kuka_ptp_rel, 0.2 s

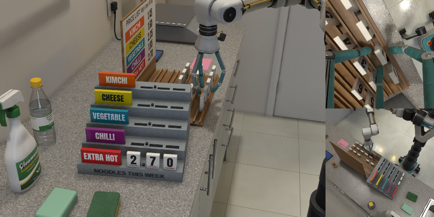R joints 95 82 -99 130 87 -86 -72, 420 -388 62, 0 0 -100, -49 87 0, 41, tips 0 -27 199, 24 14 199, -24 14 200. Torso joints 405. Base. Camera 227 921 728, 22 -84 -49, -97 -26 0

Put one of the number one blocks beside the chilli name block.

PTP_REL {A1 -0.01, A2 -0.02, A3 -0.72, A4 -0.12, A5 -0.45, A6 0.57, A7 -0.06}
GRIP(41.6)
